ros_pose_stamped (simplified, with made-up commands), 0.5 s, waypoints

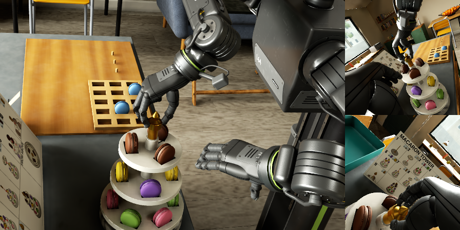R 435 188 273, 0 0 -100, 100 3 0, 23, tips 12 21 104, 20 56 106, 5 56 105, -8 36 47, -18 35 42. L 337 376 298, -3 -36 -93, -66 71 -25, 81, tips 13 10 103, 18 -89 104, 3 -90 105, -11 -90 102, -24 -88 86. Base. Camera 616 906 804, -24 -79 -57, -97 19 14
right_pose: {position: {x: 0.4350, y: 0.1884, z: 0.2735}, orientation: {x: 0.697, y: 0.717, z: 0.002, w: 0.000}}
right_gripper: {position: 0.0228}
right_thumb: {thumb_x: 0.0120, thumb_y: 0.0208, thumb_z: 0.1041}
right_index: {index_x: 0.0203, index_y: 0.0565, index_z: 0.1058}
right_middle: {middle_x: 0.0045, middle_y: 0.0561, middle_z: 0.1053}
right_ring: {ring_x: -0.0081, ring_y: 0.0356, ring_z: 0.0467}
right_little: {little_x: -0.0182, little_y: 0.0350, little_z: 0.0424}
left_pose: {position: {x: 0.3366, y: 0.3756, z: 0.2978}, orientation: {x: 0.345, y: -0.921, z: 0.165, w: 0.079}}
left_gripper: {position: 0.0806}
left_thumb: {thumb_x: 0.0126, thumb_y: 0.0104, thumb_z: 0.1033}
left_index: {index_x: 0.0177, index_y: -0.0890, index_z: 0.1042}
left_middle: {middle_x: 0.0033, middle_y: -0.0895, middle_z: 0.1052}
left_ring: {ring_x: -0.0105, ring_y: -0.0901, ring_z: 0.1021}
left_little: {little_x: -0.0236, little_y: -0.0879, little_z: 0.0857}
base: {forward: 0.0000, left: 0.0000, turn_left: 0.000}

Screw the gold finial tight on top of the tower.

right_pose: {position: {x: 0.4341, y: 0.1885, z: 0.2728}, orientation: {x: 0.419, y: 0.908, z: 0.000, w: 0.001}}
right_gripper: {position: 0.0329}
right_thumb: {thumb_x: 0.0118, thumb_y: 0.0155, thumb_z: 0.1041}
right_index: {index_x: 0.0202, index_y: 0.0645, index_z: 0.1060}
right_middle: {middle_x: 0.0043, middle_y: 0.0628, middle_z: 0.1052}
right_ring: {ring_x: -0.0082, ring_y: 0.0354, ring_z: 0.0468}
right_little: {little_x: -0.0177, little_y: 0.0341, little_z: 0.0433}
left_pose: {position: {x: 0.3365, y: 0.3757, z: 0.2978}, orientation: {x: 0.349, y: -0.919, z: 0.168, w: 0.078}}
base: {forward: 0.0003, left: 0.0006, turn_left: 0.000}
